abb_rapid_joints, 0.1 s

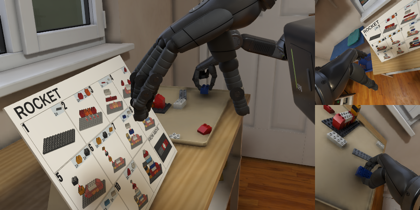R joints 136 124 -113 127 68 -69 17, 339 -506 43, 1 0 -100, 98 -20 1, 26, tips 15 25 124, 24 65 126, 6 66 125, -10 40 63, -21 40 57. L joints 122 89 -64 115 93 -97 26, 397 422 280, 0 0 -100, -100 0 0, 96, tips 15 12 123, 21 -106 124, 4 -106 125, -13 -107 122, -28 -104 102. Torso joints 139. Base. Camera 400 788 406, 10 -94 -32, -99 -10 -3
T_ROB_R: MoveAbsJ [135.8,124.0,-112.5,126.8,68.0,-68.6,17.3], vmax, fine, tool0;
T_ROB_R: g_MoveTo 25.5;
T_ROB_R: Set_thumb [14.7,24.7,123.9];
T_ROB_R: Set_index [23.8,64.9,125.5];
T_ROB_R: Set_middle [6.1,65.6,124.7];
T_ROB_R: Set_ring [-9.8,40.2,62.9];
T_ROB_R: Set_little [-21.3,39.6,56.6];
T_ROB_L: MoveAbsJ [122.1,89.5,-64.2,115.3,93.1,-96.9,26.0], vmax, fine, tool0;
T_ROB_L: g_MoveTo 96.0;
T_ROB_L: Set_thumb [15.1,12.0,123.1];
T_ROB_L: Set_index [21.1,-105.7,124.2];
T_ROB_L: Set_middle [4.0,-106.2,125.3];
T_ROB_L: Set_ring [-12.5,-106.9,121.6];
T_ROB_L: Set_little [-28.1,-104.4,102.2];
Set_torso [138.6];
Set_base [0.0,0.0,0.0];

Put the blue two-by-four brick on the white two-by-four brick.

T_ROB_R: MoveAbsJ [138.1,114.3,-115.3,122.3,77.5,-65.9,7.2], vmax, fine, tool0;
T_ROB_R: g_MoveTo 10.8;
T_ROB_R: Set_thumb [18.9,58.1,111.3];
T_ROB_R: Set_index [21.2,46.3,119.1];
T_ROB_R: Set_middle [5.3,51.3,118.2];
T_ROB_R: Set_ring [-9.8,40.3,60.6];
T_ROB_R: Set_little [-20.3,40.6,54.6];
T_ROB_L: MoveAbsJ [122.1,89.5,-64.2,115.3,93.0,-96.8,26.0], vmax, fine, tool0;
